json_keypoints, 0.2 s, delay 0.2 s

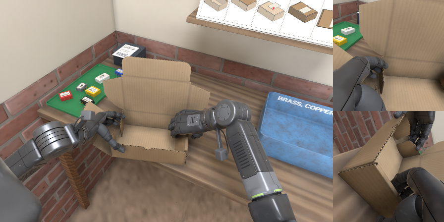R 635 -60 35, 42 12 -90, -26 97 1, 41, tips 15 19 124, 21 76 126, 4 74 126, -13 75 122, -28 77 109. L 539 123 61, 40 -60 -69, -86 -51 -5, 96, tips 15 16 121, 25 -111 121, 3 -114 122, -12 -106 122, -28 -104 102. Base. Camera 124 -168 614, 69 24 -68, 37 -93 4
{"right": {"points": [584.4, -74.7, 142.3, 643.2, -89.3, 34.3, 627.3, -30.3, 35.0], "thumb": [15.3, 18.9, 123.9], "index": [21.2, 75.7, 125.6], "middle": [4.1, 74.2, 125.8], "ring": [-12.6, 74.6, 122.0], "little": [-27.6, 76.7, 109.1]}, "left": {"points": [490.4, 194.9, 144.2, 489.2, 93.0, 58.3, 588.5, 152.7, 64.5], "thumb": [15.0, 15.9, 120.7], "index": [25.0, -111.0, 121.2], "middle": [3.0, -113.7, 121.9], "ring": [-12.2, -106.2, 121.6], "little": [-27.9, -104.2, 102.0]}, "base": [0.0, 0.0, 0.000]}

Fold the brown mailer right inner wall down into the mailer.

{"right": {"points": [594.1, -73.4, 136.8, 641.6, -91.2, 24.1, 626.1, -33.9, 24.2], "thumb": [15.4, 19.1, 123.9], "index": [21.2, 72.7, 125.6], "middle": [4.1, 74.3, 124.8], "ring": [-12.6, 74.4, 122.0], "little": [-27.5, 76.6, 109.1]}, "left": {"points": [492.8, 195.4, 138.9, 489.9, 93.1, 53.6, 589.4, 152.7, 57.6], "thumb": [14.7, 15.3, 120.8], "index": [21.3, -110.7, 121.0], "middle": [4.1, -112.1, 122.6], "ring": [-12.3, -106.2, 121.7]}, "base": [0.0, -0.1, 0.000]}
